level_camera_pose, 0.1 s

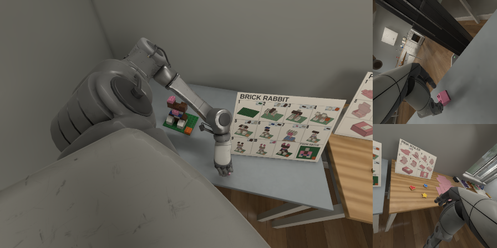R 656 411 -78, 0 100 0, 83 0 56, 104, tips 9 -10 133, 25 112 135, 7 113 135, -11 113 131. L 167 719 271, 39 92 -8, 21 0 98, 25, tips 14 -22 134, 16 -80 136, 7 -47 80, -11 -43 71. Base. Head 55 55. Camera 766, 0 82 57, 100 0 0
R664603230500600500583500556104t500500500i500500500m500500500r500500500 L542680318539592492521500598025t500500500i500500500m500500500r500500500 B500500500 E500500

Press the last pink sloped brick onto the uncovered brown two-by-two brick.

R664603231500600500583500556104 L543682317i500499500m500499499r500499499
